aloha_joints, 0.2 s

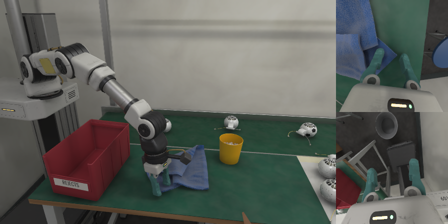R joints -30 24 7 102 -4 54 39, 397 67 181, 0 0 -100, 0 -100 0, 72. L joints 62 70 -12 54 14 48 -2, 273 716 22, 5 15 -99, 95 -31 0, 35. Torso joints 598. Camera 784 863 490, -89 -22 -40, -24 97 0
[1.087, 1.230, -0.214, 0.935, 0.249, 0.840, -0.040, 0.48, -0.521, 0.420, 0.126, 1.781, -0.063, 0.944, 0.672, 1.00, 0.598]

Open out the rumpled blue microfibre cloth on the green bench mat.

[1.088, 1.252, -0.213, 0.917, 0.250, 0.836, -0.037, 0.48, -0.522, 0.422, 0.126, 1.779, -0.064, 0.946, 0.674, 1.00, 0.598]
